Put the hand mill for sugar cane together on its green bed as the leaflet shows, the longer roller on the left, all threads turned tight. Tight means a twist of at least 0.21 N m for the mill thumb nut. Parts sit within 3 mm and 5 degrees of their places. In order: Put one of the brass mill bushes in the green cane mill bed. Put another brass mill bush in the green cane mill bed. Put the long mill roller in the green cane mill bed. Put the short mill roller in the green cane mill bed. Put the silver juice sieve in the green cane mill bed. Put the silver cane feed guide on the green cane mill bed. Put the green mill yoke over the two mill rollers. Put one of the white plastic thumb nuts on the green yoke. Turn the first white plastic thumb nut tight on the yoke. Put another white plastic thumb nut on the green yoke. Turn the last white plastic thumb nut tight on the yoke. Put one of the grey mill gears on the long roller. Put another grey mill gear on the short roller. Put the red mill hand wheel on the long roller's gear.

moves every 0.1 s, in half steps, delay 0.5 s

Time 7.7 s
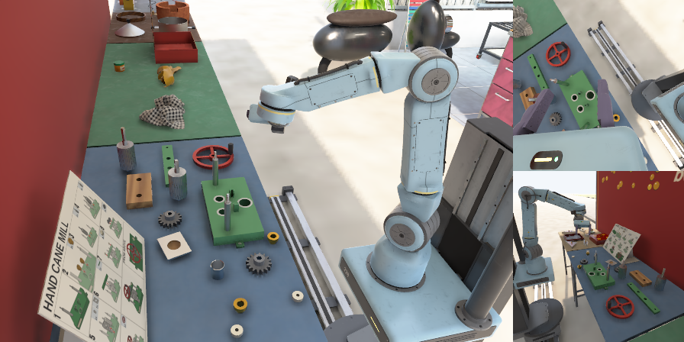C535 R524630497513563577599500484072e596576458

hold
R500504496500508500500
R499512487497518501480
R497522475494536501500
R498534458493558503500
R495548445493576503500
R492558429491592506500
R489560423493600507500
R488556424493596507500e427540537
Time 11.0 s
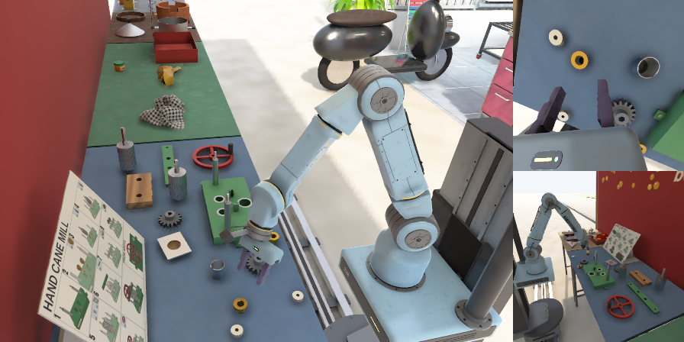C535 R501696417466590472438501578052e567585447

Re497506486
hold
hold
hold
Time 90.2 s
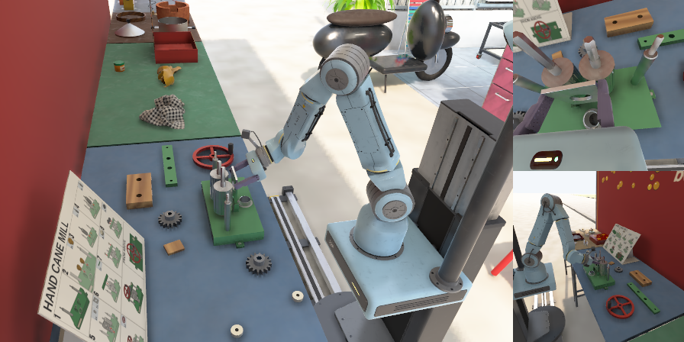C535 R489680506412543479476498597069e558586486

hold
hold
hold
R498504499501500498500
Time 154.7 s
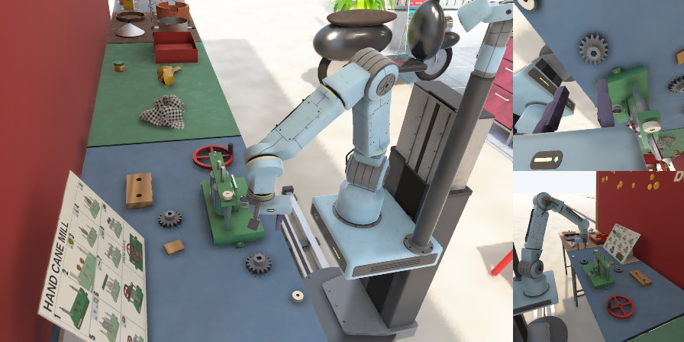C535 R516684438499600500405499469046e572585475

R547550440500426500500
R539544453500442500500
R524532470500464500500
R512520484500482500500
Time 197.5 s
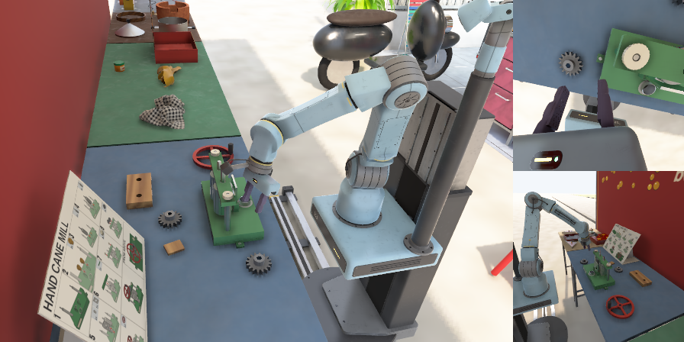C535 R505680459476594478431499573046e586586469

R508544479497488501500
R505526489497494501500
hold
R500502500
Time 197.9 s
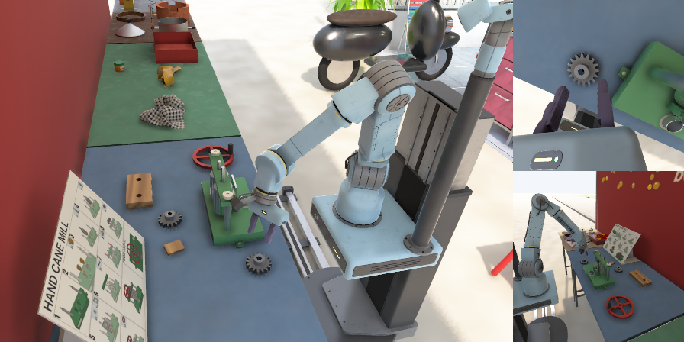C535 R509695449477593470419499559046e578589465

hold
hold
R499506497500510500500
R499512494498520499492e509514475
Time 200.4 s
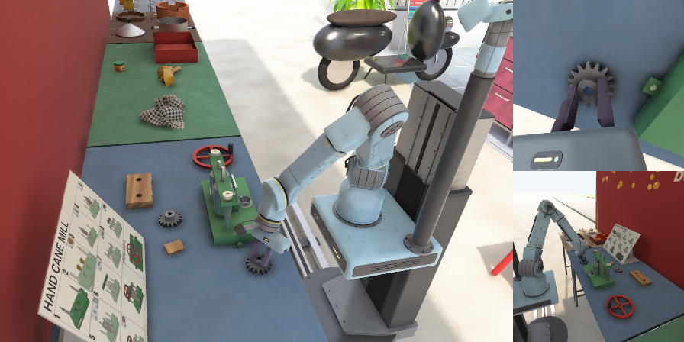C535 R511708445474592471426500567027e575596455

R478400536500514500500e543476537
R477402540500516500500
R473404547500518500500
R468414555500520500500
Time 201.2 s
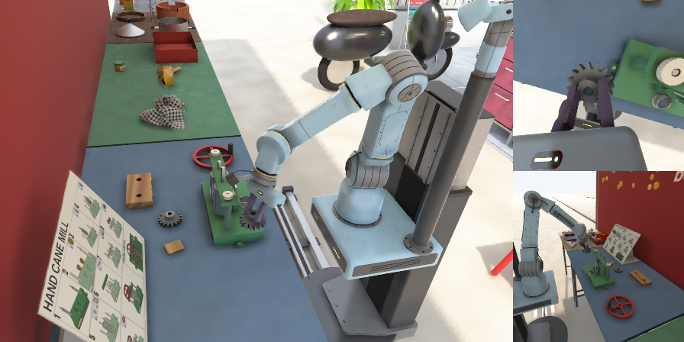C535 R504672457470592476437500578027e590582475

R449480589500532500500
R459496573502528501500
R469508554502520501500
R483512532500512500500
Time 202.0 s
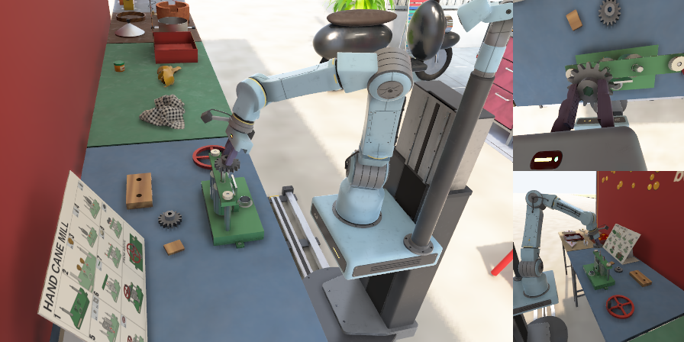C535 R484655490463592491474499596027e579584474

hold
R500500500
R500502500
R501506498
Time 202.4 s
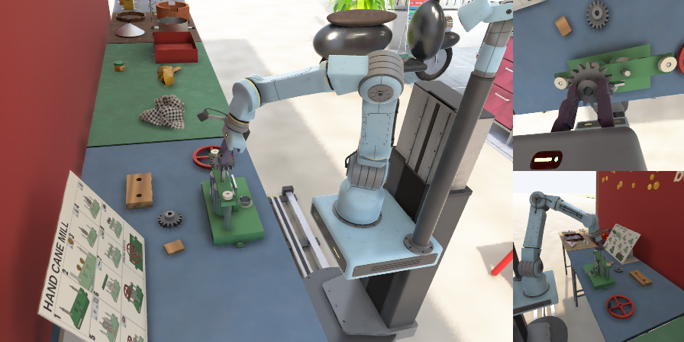C535 R483657492463592491476500597027e577585474

R503508499498502499500
R502512501
R500512500
R501512498
R500510500
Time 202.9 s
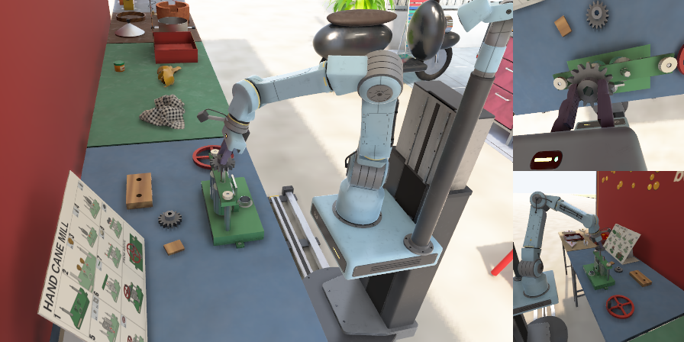C535 R483658492463592491476500597027e576585473

hold
R500500500
hold
hold
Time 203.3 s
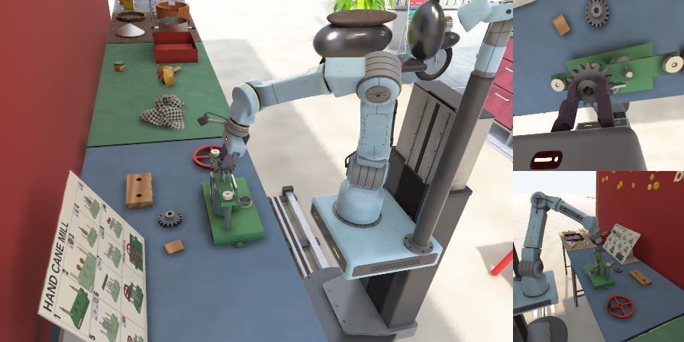C535 R483661492463592491477500597027e575585473

R500504500
R500510500
R500516500
R500518500
R500520500
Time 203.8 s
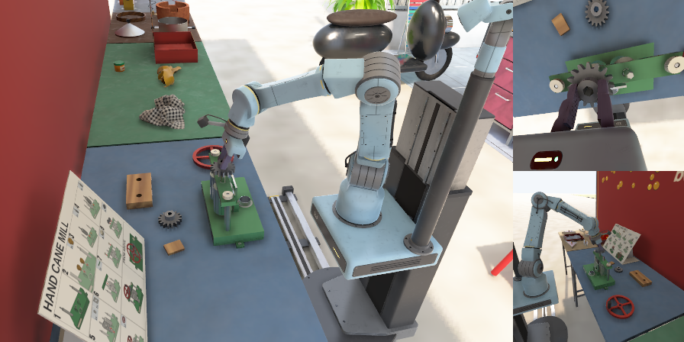C535 R483661492463592491477500597027e575585473

R503522499
R503520499
R500520500
R500516500
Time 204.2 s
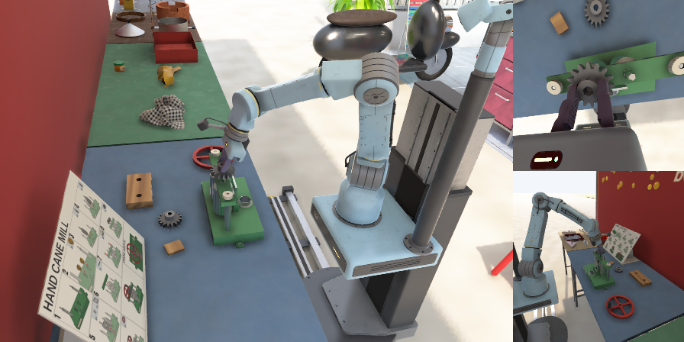C535 R483665492463592491477500597027e574586472

R500512500
hold
hold
R500502500500498500510
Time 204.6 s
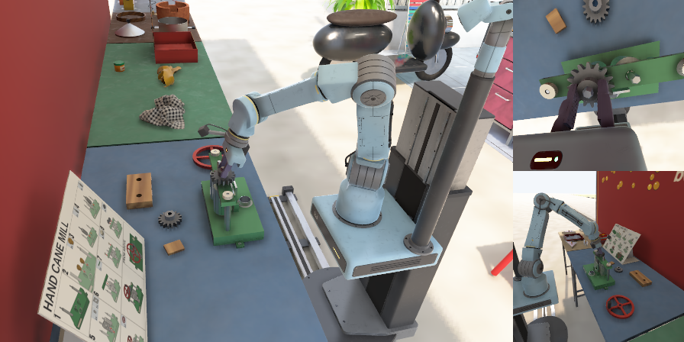C535 R483670492463592491477500597027e572587472

hold
hold
hold
hold
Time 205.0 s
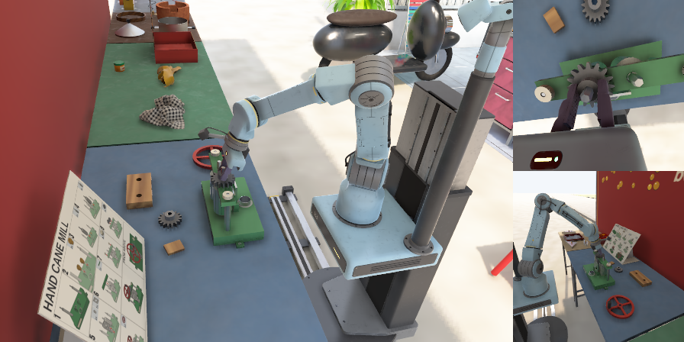C535 R483671492463592491477500597027e571587472

R499500502
R500498504
hold
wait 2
R499494502
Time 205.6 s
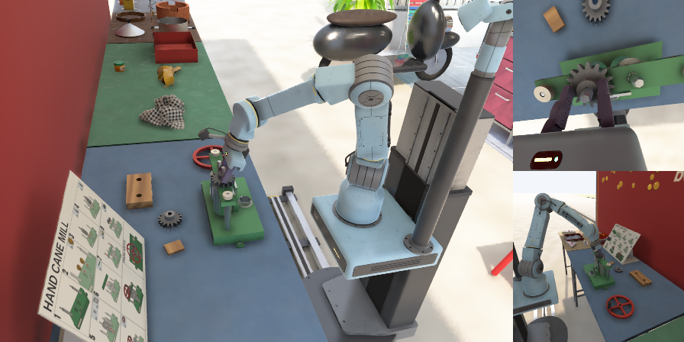C535 R483671492463592491476500597038e571587472

R499484502
R500470500
R498458499
R488458500500496500500
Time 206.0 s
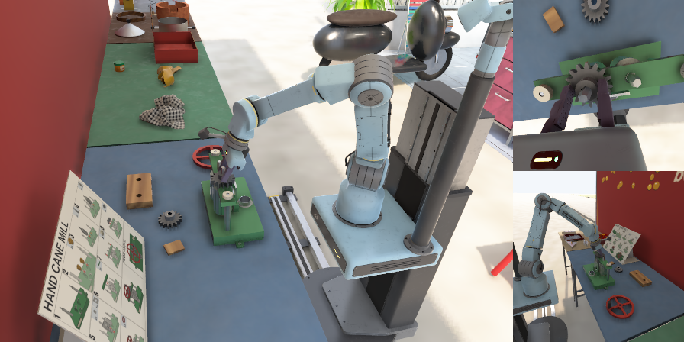C535 R483671492463592491476500597038e571587472

R475464498500490500509
R454486497499482502500
R438510497501476503500
R426530494501472503500
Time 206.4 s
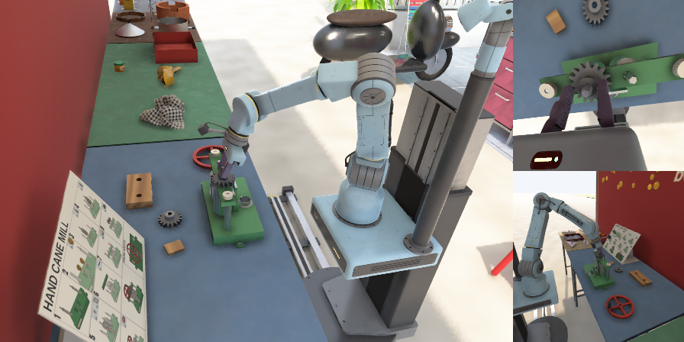C535 R483664492463592490476500597038e573586473

R422542493501468503500
R421554495498468503500
R426562494498470503500
R435570495499474502500
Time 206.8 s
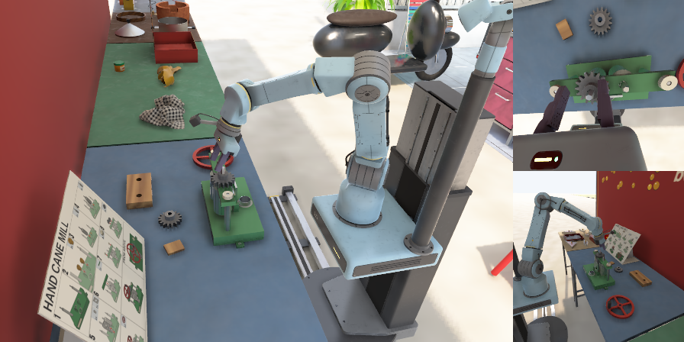C535 R472663492464592485462500592047e566587476

R444578495501476503500
R451584495500480504500
R457584497499482502500
R466578498499486502500
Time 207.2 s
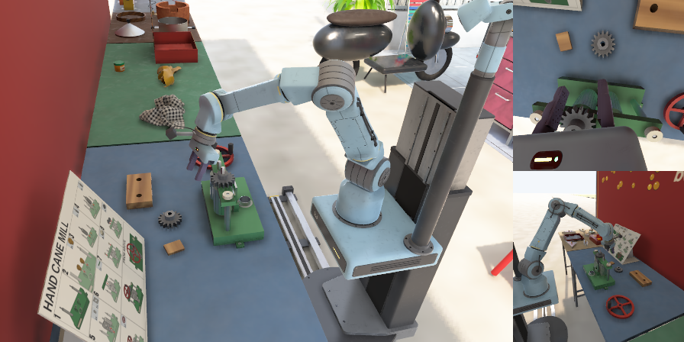C535 R457673490466591477444500583047e546595478

R473566497499490502500
R485546498499492502500
R491528499
hold
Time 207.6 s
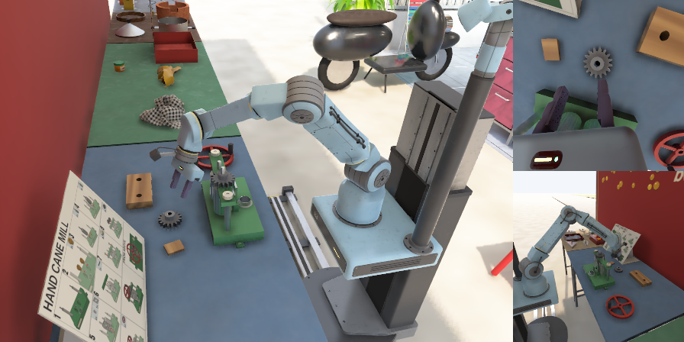C535 R446690490469591472432500573047e531607480

R500504500
hold
hold
R499502497500488500500
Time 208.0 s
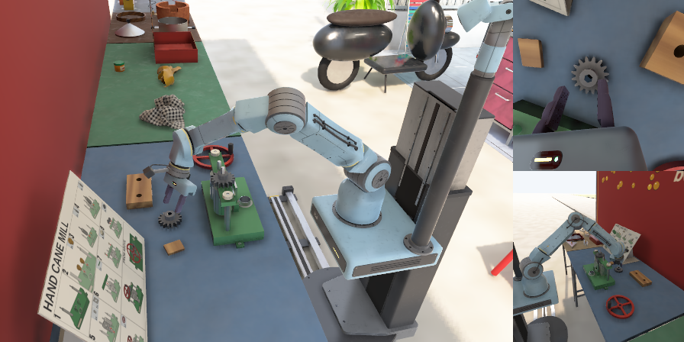C535 R442701489470590469427500569047e524613481

R497504493501474498500
R495506490501462498500
R495508485500452500500
R495508485500446500500
R494510487501446498492
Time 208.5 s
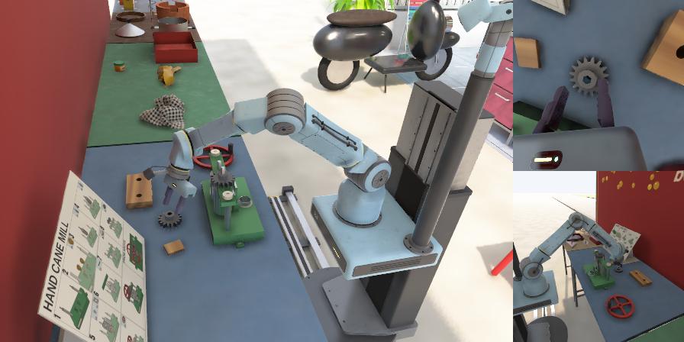C535 R442702489470590469427499568047e523613482

R496518488501456498500
R497524493500470500500
R499524497500486500500
R501520498500496500495
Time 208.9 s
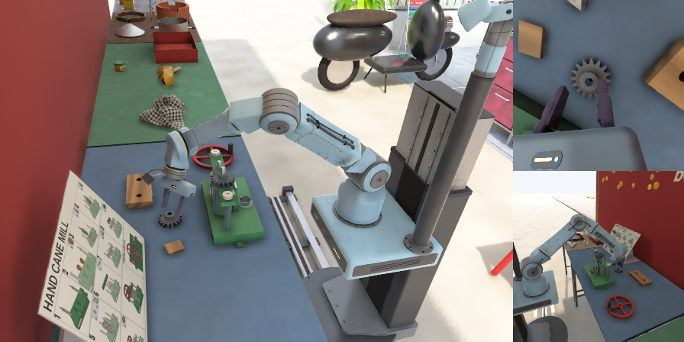C535 R442703487481590461410499543047e519617488

R504512498
R504504500500500500483
R503498499
hold
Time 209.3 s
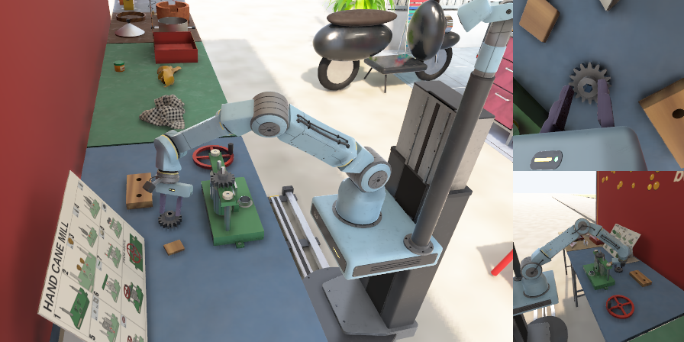C535 R441707485493590458401500515039e514621491

hold
hold
hold
R500492500
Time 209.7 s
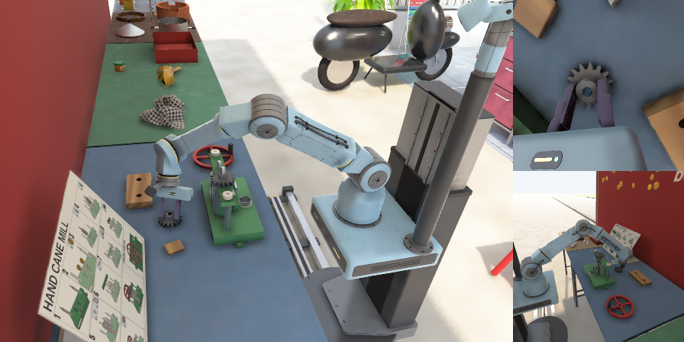C535 R441709484493590458401500514028e514622491

R502482501500502500500
R507462504500506500500
R512446507500510500500e525468494
R520426513500514500500e538454493
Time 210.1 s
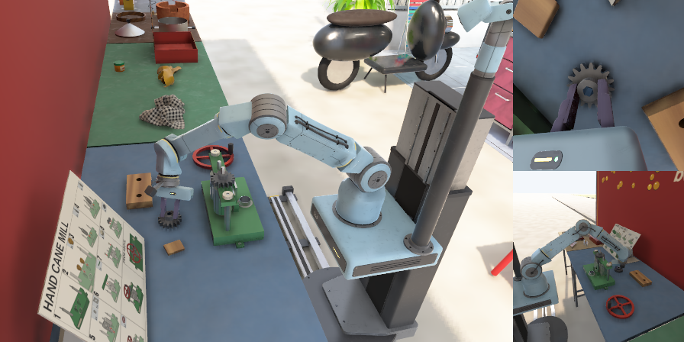C535 R441709484494590458401500514027e514622491

R528416515498520499500
R533410518498524499500
R536412522500528500500
R539412524500530500500
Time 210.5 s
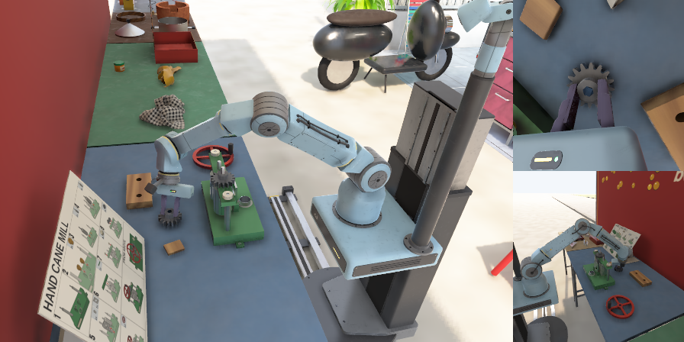C535 R442704485492591458402500517027e517617490

R542414527500532500500
R546418529500536500500
R552422530500540500500
R559434534500544500500
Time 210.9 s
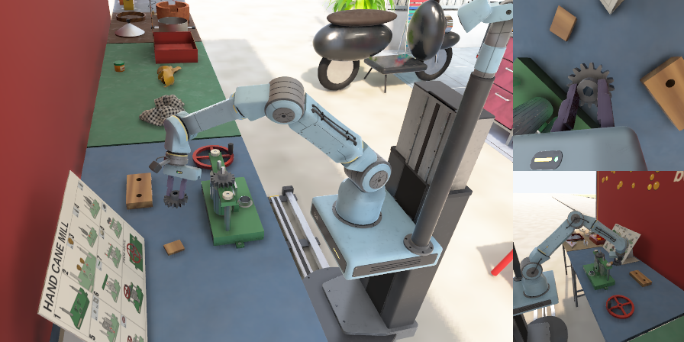C535 R449684489485590460406500535027e529604490

R564448540501548498500
R568468542501550498500
R566486541500548500500
R554504531500540500500
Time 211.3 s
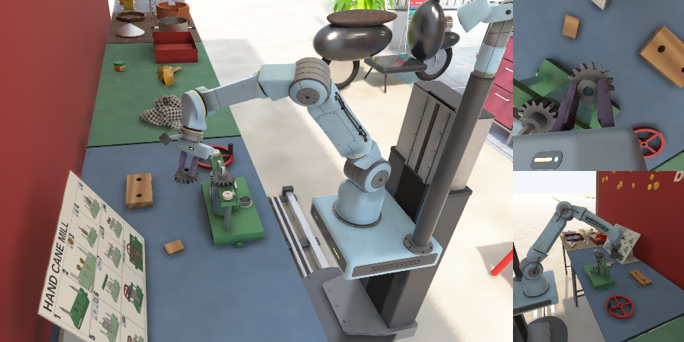C535 R458668494476591465417500555027e545592490

R538514522500530500500
R520518513501518498500
R510512506
R503506502
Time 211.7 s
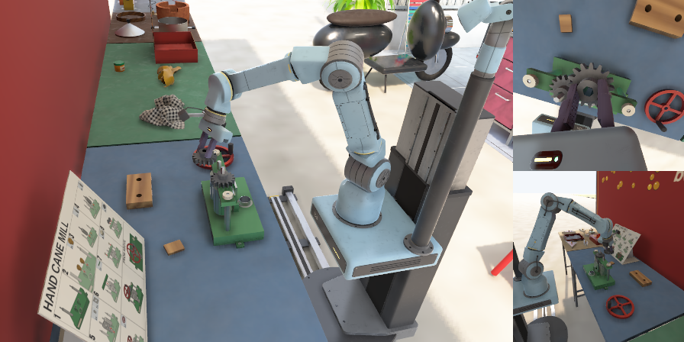C535 R472659503466591476441499581027e564583492

hold
hold
R498502499497500501500
R498504499
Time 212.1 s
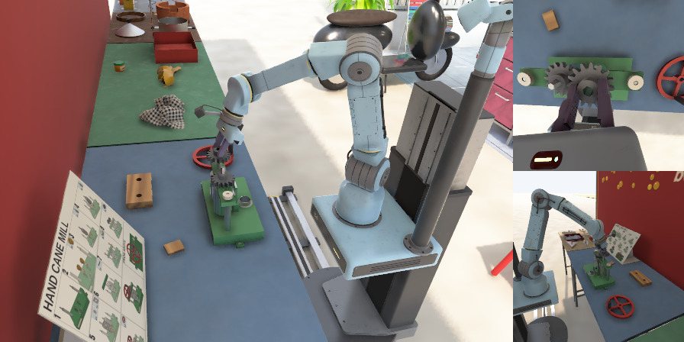C535 R479662507462591483458499591027e568581491

R498506499497500501500
R501506498
R500508500
R500510500
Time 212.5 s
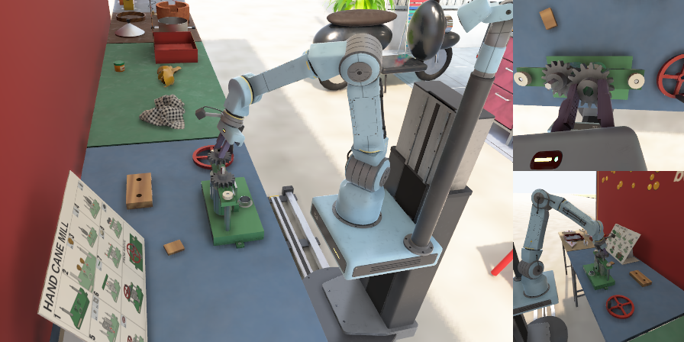C535 R479663507462591483458500591027e568581492

R500516500
R500520500
R501516498
R500510500
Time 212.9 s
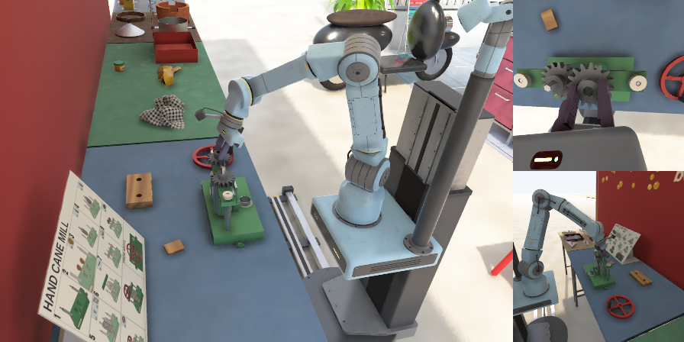C535 R479664507462591482458500591027e567581492

hold
hold
hold
R500504500
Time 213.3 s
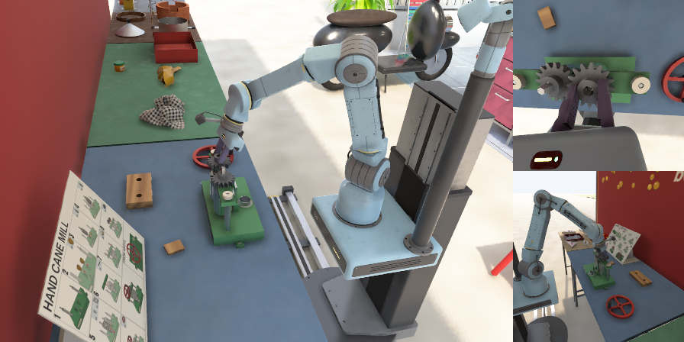C535 R479668507462591482458500591027e565582491

R500510500
R500512500
R500510500
R500506500
